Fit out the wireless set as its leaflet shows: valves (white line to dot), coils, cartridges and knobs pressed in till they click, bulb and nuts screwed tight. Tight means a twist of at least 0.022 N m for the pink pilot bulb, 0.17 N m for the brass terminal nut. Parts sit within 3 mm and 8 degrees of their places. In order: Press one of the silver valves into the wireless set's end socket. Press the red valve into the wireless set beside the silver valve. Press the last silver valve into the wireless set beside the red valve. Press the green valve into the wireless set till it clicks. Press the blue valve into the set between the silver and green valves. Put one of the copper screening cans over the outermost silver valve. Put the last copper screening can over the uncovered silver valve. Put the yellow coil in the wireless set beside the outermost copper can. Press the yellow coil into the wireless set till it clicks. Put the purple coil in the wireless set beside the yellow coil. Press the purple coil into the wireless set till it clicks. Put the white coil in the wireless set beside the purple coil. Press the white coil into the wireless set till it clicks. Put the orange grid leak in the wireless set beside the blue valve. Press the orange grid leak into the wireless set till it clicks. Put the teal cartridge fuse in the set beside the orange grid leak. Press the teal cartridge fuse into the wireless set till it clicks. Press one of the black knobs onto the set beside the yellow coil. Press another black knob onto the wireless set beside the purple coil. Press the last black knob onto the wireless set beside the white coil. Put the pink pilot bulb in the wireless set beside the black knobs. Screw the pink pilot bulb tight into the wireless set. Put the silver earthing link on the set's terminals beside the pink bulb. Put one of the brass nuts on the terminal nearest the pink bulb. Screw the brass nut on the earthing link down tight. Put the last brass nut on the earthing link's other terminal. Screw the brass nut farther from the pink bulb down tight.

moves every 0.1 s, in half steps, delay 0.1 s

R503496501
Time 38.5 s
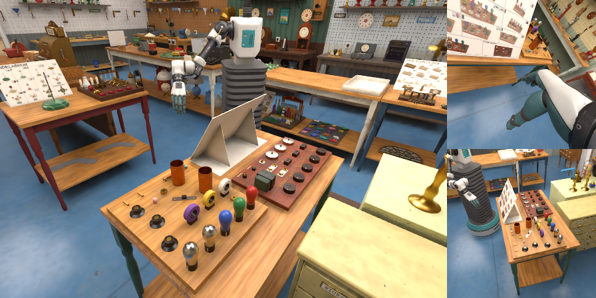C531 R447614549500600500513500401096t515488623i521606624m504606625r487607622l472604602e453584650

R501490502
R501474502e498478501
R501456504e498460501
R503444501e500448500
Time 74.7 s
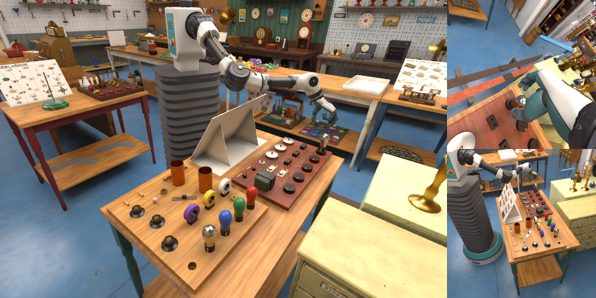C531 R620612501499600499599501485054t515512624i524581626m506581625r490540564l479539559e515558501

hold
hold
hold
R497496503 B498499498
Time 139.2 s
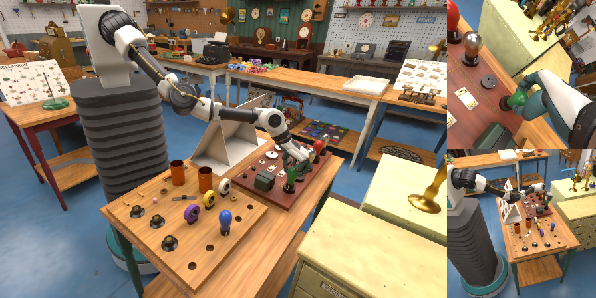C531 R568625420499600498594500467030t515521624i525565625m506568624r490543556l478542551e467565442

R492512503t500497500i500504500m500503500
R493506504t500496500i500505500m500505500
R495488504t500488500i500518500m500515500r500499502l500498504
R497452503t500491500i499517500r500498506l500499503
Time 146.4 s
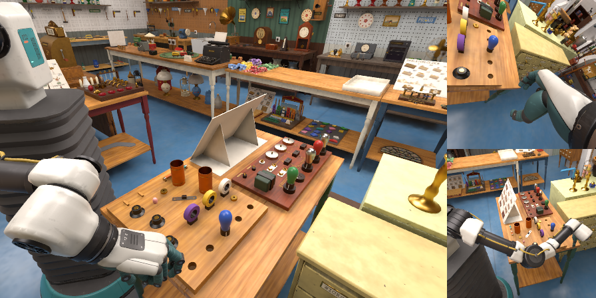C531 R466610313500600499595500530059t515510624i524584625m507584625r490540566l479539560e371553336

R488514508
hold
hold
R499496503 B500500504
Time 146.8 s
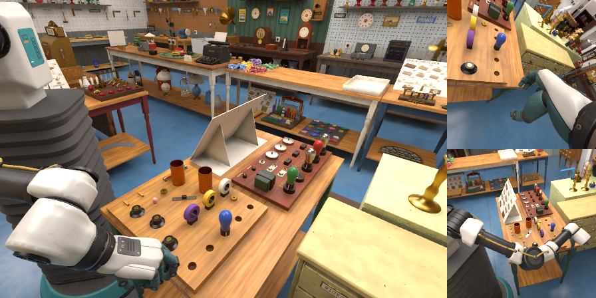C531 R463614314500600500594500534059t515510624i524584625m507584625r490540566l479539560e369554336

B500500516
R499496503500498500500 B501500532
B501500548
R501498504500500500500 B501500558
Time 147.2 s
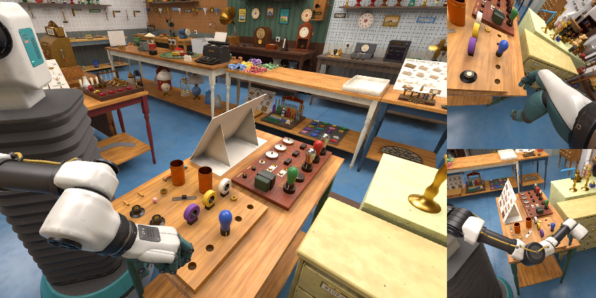C531 R472614323500600500591500541059t515510624i524584625m507584625r490540566l479539560e375554338

B502499564
B502499566
B501500561
B501500552
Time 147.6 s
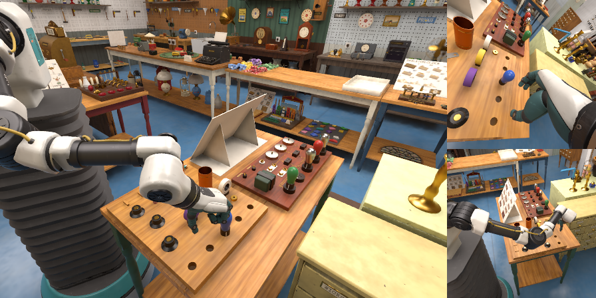C531 R495614353500600500582500557059t515510624i524584625m507584625r490540566l479539560e395554348

B501500539
B501500523
hold
hold
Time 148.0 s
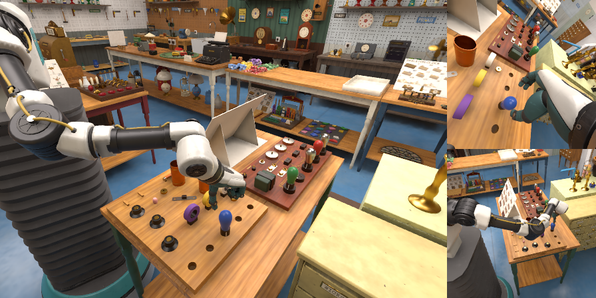C531 R503614370500600500576500565059t515510624i524584625m507584625r490540566l479539560e407554357

hold
hold
hold
hold
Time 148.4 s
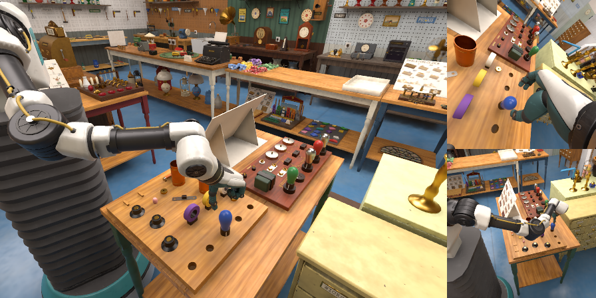C531 R503614370500600500576500565059t515510624i524584625m507584625r490540566l479539560e407554357

R497496499
R499496496
hold
R498496501
hold
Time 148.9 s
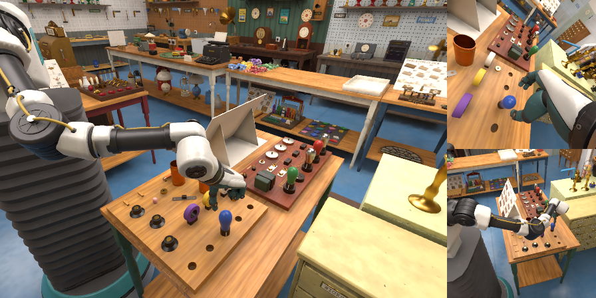C531 R503614369500600500576500565059t515510624i524584625m507584625r490540566l479539560e407554358

hold
hold
R496520501
R496542501
R496556501
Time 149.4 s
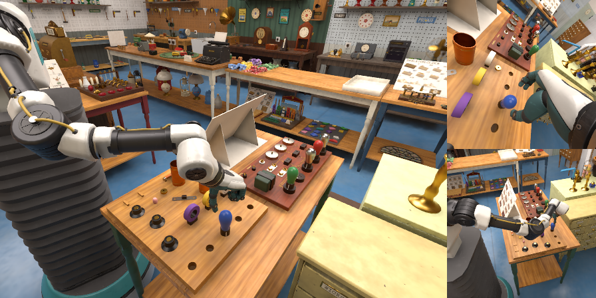C531 R503617369500600500576500565059t515510624i524584625m507584625r490540566l479539560e407555358

R499550503
R497542503
R497532503
R496516501
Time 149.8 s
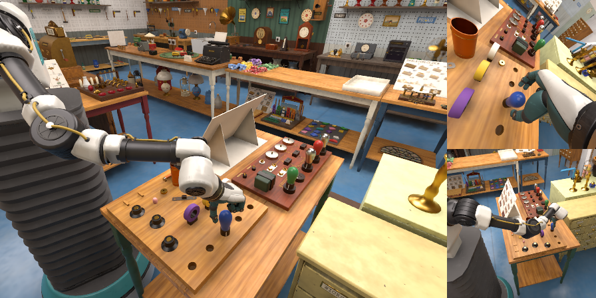C531 R503627369500600500576500565059t515510624i524584625m507584625r490540566l479539560e410559365

hold
hold
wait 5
R496494499t500506500i500495500m500495500
hold
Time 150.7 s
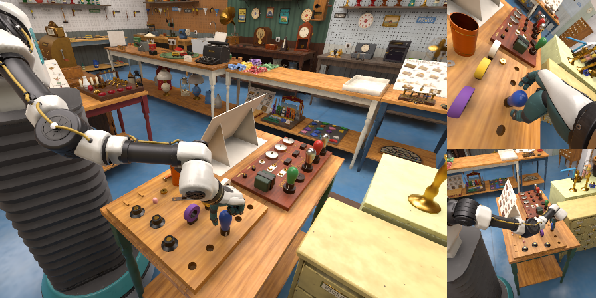C531 R504629369500600500576500565059t515510624i524584625m507584625r490540566l479539560e410560367

Ri500495500
R495496504t500504500i500495500m500496500
Rt500504500i500495500m500496500
Ri500495500m500496500
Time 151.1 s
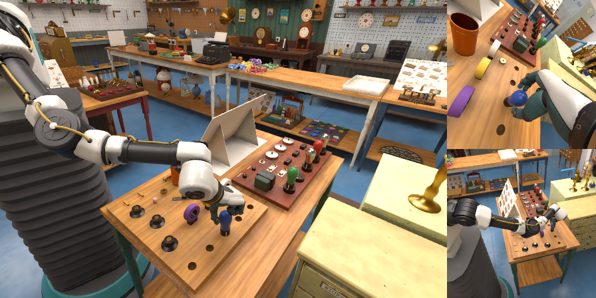C531 R503629369500600500576500565045t515517624i524577625m506578625r490540566l479539560e410560367

Rt500503500i500495500m500496501
Rt500503500i500495500m500496501
Rt500503500i500495500m500496500
Rt499504500i500495500m500495500
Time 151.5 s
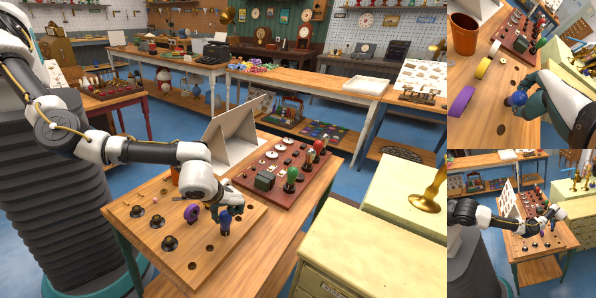C531 R503629369500600500576500565036t516520624i524570625m506573626r490540566l479539560e410560366

Rt499499500i499500500m500495500
R496496501t500502500i500499500m500499500
Rt501509498i499496499m500497498r500500498l500500498
Rt501513498i500494499m500496498r500500497l501500497
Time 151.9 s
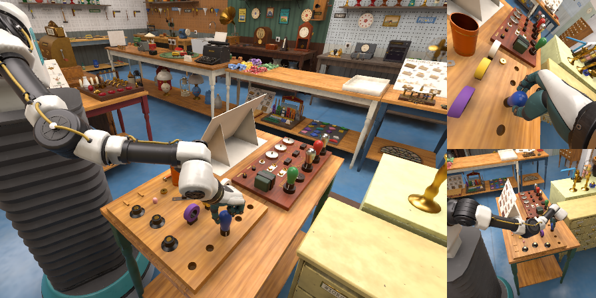C531 R503629369500600500576500565035t515520624i524569625m506570626r490540566l479539560e410560367

hold
Ri499494498m500494498r500500497l501501497
R496482501r500500497
R496458501i499494499l500500498
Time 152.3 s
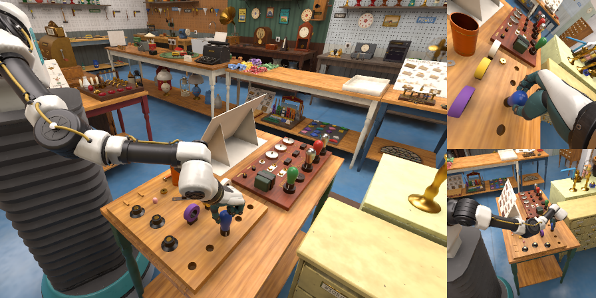C531 R503629369500600500576500565032t515522624i524568625m507570625r491540562l479539556e410560367

R496432501t501512498r500500497l500500498
R496414501
R497406503r499501497l500501498
R497406503t501512498i499494499m499493499l500501498
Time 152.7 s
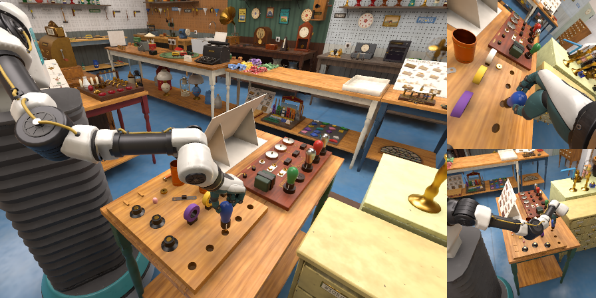C531 R503616369500600500576500565030t515523624i524567625m507570625r491540559l479540553e408556360

R497414503i499493498
R496424501m500493498r500501499l500501499
R496444501t501513497l500501499
R496470501t501514497r500501499
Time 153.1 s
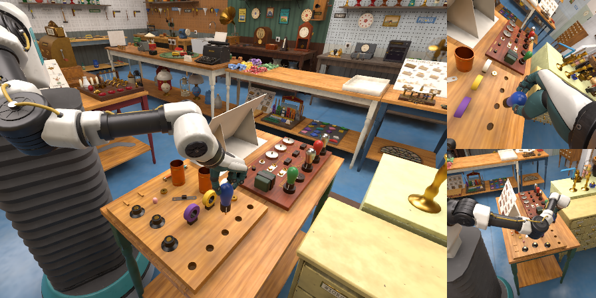C531 R503600369500600500576500565030t516523625i524566625m506569625r490541557l478541552e406546352

Rr500501499
Rt501515497r500502499
hold
Rm500493498
Rt501515496
Rt501516496i499493498 B501500500
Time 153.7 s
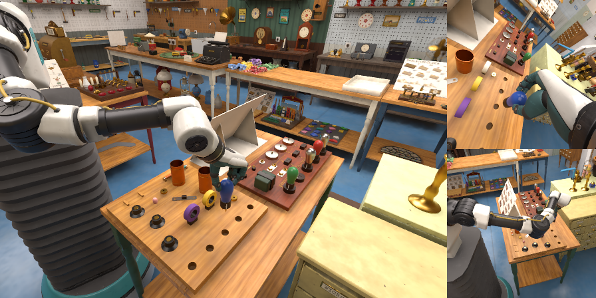C531 R503598369500600500576500565030t516523625i524566625m506569625r490543556l478542551e406544350

Rm499492497 B505502500
B510504500
B516506500
B521508500
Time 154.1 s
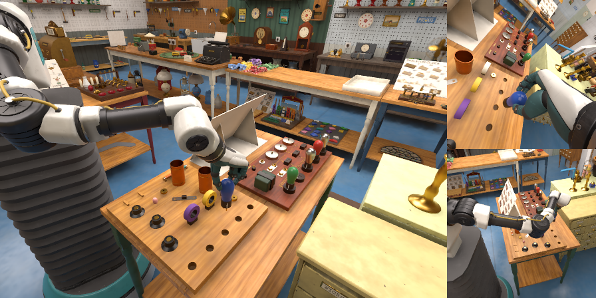C531 R504598370500600500576500565029t516523624i524566625m506569625r490543556l478542551e407544352

B526510500
B531511500
B535512500
B538514500
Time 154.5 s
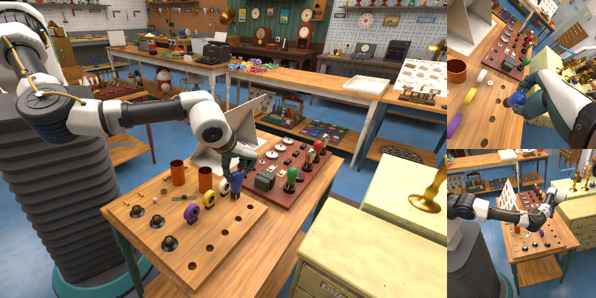C531 R512598380500600500576500565029t516523624i524566625m506569625r490543556l478542551e415544362

B542516500
B546516500
B548517500
B549518500
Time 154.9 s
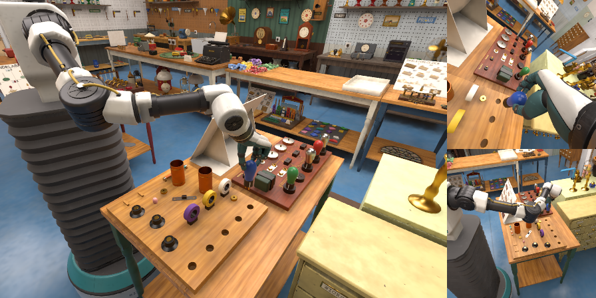C531 R524598395500600500576500565029t516523624i524566625m506569625r490543556l478542551e427544376

B550518500
B551518499
B551519499
B551519500
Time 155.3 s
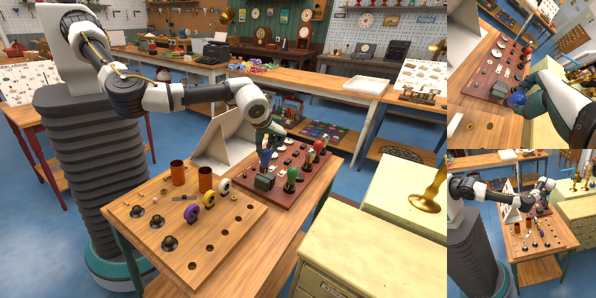C531 R539598413500600500576500565029t516523624i524566625m506569625r490543556l478542551e442544394

B549518500
B547517500
B546516500
B542515500
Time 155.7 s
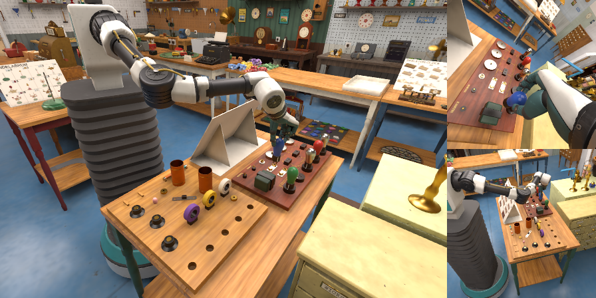C531 R554598431500600500576500565029t516523624i524566625m506569625r490543556l478542551e456544413

B539514500
R493494498500500500500 B536513500
Rt500516496m501492498 B531511500
B527510500
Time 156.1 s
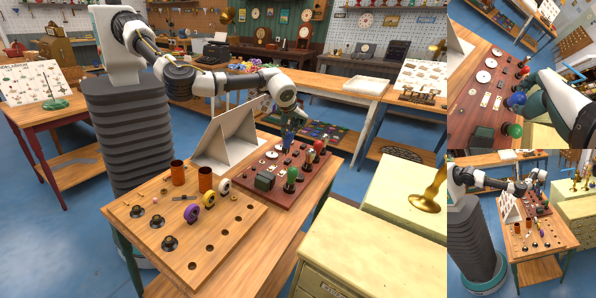C531 R566598446500600500576500565029t516523624i524566625m506569625r490543556l478542551e468544427

B522508499
B516506500
B511504500
B506502500
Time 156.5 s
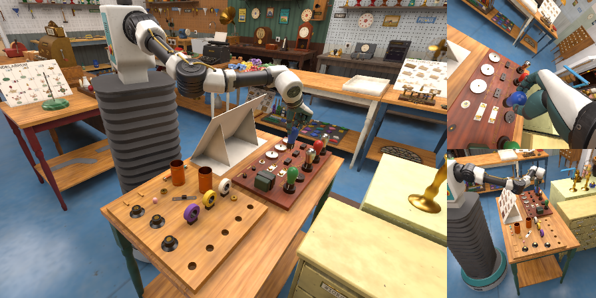C531 R572598454500600500576500565030t515523624i524566625m507569626r490543556l478542551e475544435

hold
hold
hold
hold
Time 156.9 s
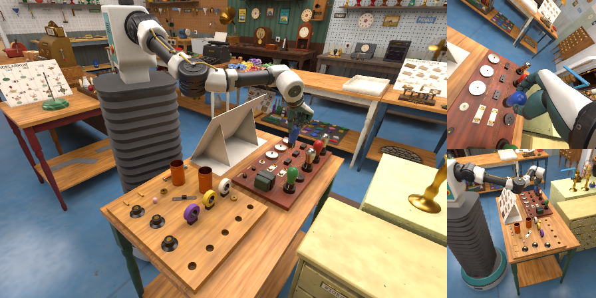C531 R573598455500600500576500565030t515523624i524566625m507569626r490543556l478542551e476544437

hold
R502506493500514500500
R507518483499528498500
R507526477497536499500
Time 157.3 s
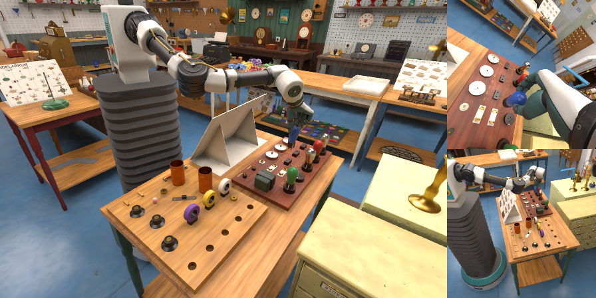C531 R573599454500600500578500563030t515523624i524566625m507569626r490543556l478542551e476544437

R507524477497536499500
R508522478497536499500
R509524478497536499500
R509524478497536499500
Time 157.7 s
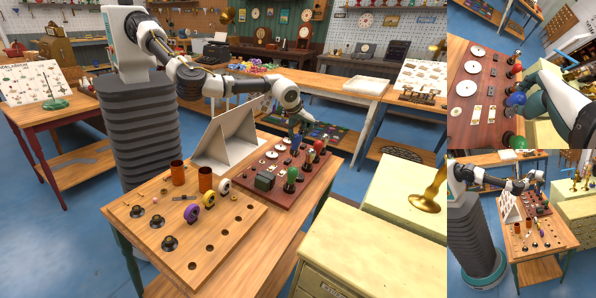C531 R575604449500600499591500541030t515523624i524566625m507569626r490543556l478542551e474548437

R509524478499536498500
R509524478499536498500
R509524476497536499500
R508524478498536501500
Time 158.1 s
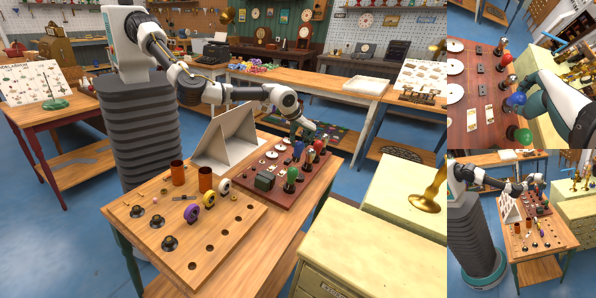C531 R578610444500600499599500517030t515523624i524566625m507569626r490543556l478542551e473554440

R508522478497536499500
R508522480497534499500t502516496m499491497
R506520481497530499500
R503510489498518501500
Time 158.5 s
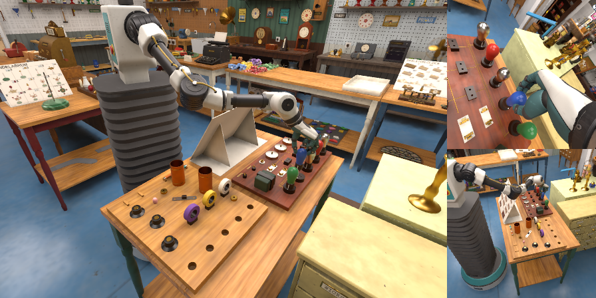C531 R580616439500600498600500492030t515523624i524566625m507569626r490543556l478542551e475560447

hold
R498494501
R496496501499500498500
hold
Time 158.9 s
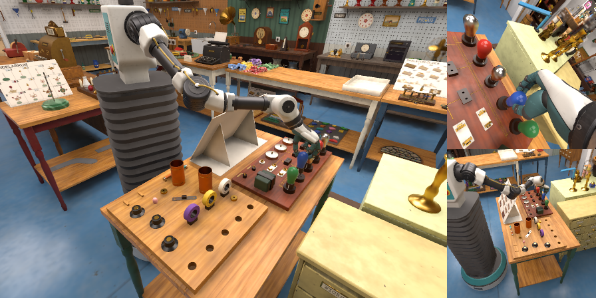C531 R581617437499600497599500484029t516523624i524566625m506569625r490543556l478542551e476561450

hold
hold
hold
R499498503
R500502500
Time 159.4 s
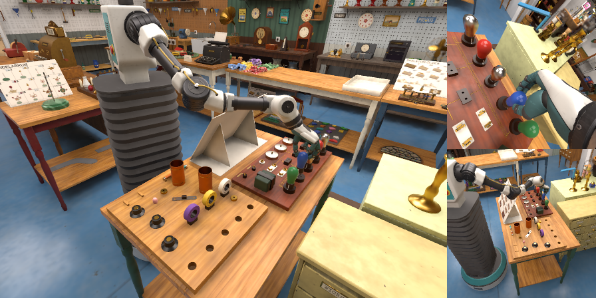C531 R581617437500600497599500484029t516523624i524566625m506569625r490543556l478542551e476561449

R502504499
R502506499500502500500
R501506502
R498506501
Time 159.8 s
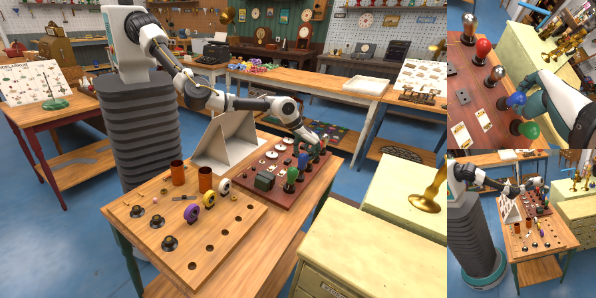C531 R582619437500600497599500484029t516523624i524566625m506569625r490543556l478542551e477562451

R498504501
R496506501
R496506501
R496508501
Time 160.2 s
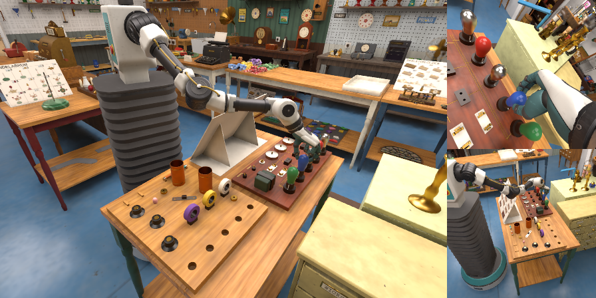C531 R582621437500600497599500483029t516523624i524567625m506569625r490543556l478542551e478563453

R496510501
R497514503
R496516501
R498514501
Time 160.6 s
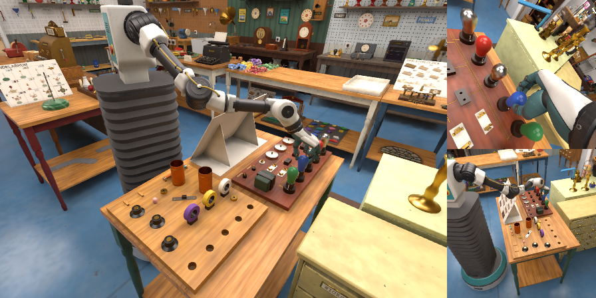C531 R582622437500600497599499483029t516523624i524566625m506569625r490543556l478542551e479563454

R499496503500500500500
R497496503
hold
hold
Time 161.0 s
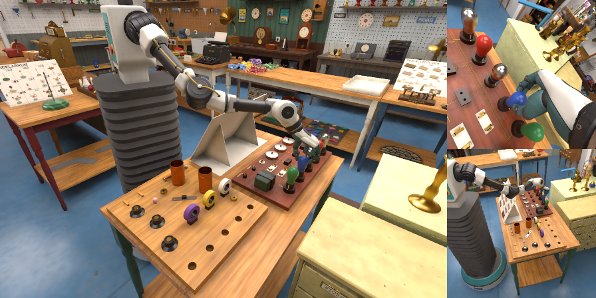C531 R582622437500600497599499484030t516523624i524566625m506569625r490543556l478542551e479563454

hold
Rt500516496i499494499m500492497
R496498501t500519495i499492498m500491496
R496502499t502529490i498487496m500486494r500500501
R496506499t502533488i498484495m499483493
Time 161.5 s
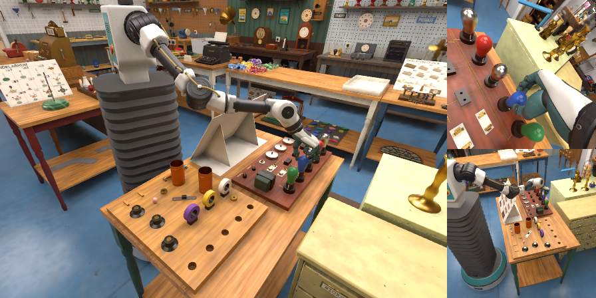C531 R582622437500600497599499484029t516523624i524566625m506569625r490543556l478542551e478563454

R496510501t502533488
R496516501r499500499
R496520501
R496524501
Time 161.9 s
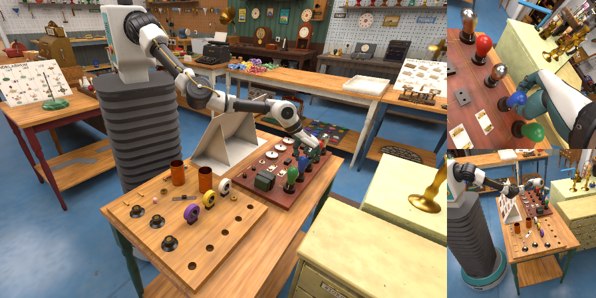C531 R582622437501600497599499484028t515524624i524566625m505569625r490543556l478542551e479563455

R496528501
R494532502
R494536502
R496536501
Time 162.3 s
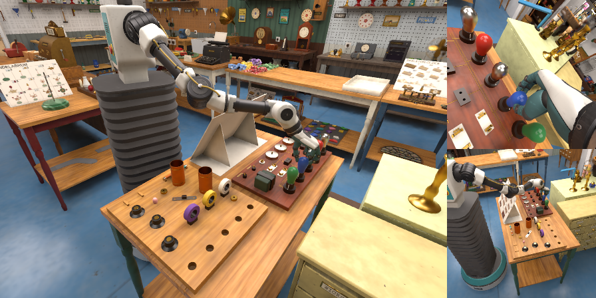C531 R582624437501600497599498484028t514524624i524565625m505569625r489543556l478542551e480563456

hold
R504502501500500500500
hold
hold
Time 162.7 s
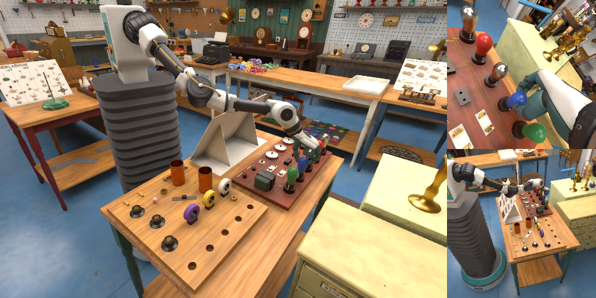C531 R583623437501600497599499484028t514523624i524565625m505568625r489543556l478542551e481563457

Rt504534488m500485494
R499504503
hold
Rt504532489m500486494
Rt502516497i499493498m500493498
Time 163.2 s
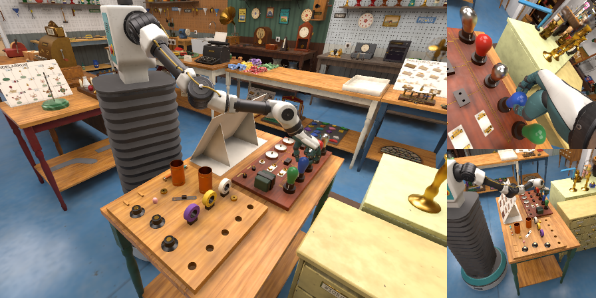C531 R583623437501600497599499484028t514523624i524564625m506568625r489543556l478542551e480563456

R501502502t500499500i500501500m499500500
Rt500498500i500502500m500502500
R499500503t500497500i500504500m500504500
R497496503t500491500i500515500m500512500r500498502l500499502
R497492503t501490500m500511500r501497504l500499503
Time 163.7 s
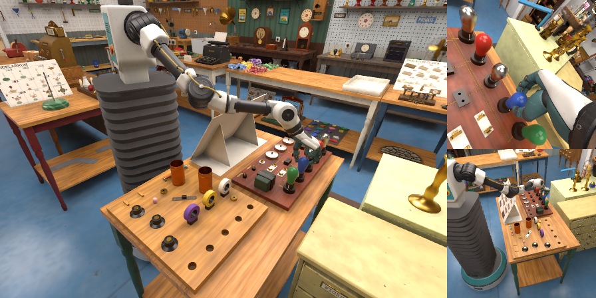C531 R583624437501600497599499484035t514518624i524567625m506570625r489543556l478542551e480563456

R496472501t501493500r500498506l501497504
R496444501t500499500l501499505
R494428513500492500500t500502500i500501500m501501500r500500503
R488434534501482502500r500500502l500501503
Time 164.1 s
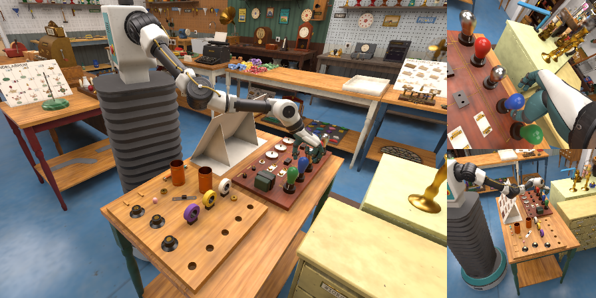C531 R583619437501600497599498484056t515510624i524580625m506581625r490540562l478539556e478562453

R485454551503472501500r500500502l500500502
R482476561503466501500r500500502
R482492565503464501500r500500502
R482496567503464501500l501500501
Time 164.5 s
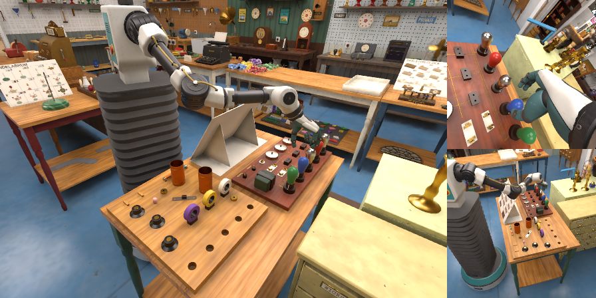C531 R581610445501600498600499501054t515512624i524581625m507581625r490540564l478539559e475559446

R487498551503472501500
R492496528503486501500
hold
hold
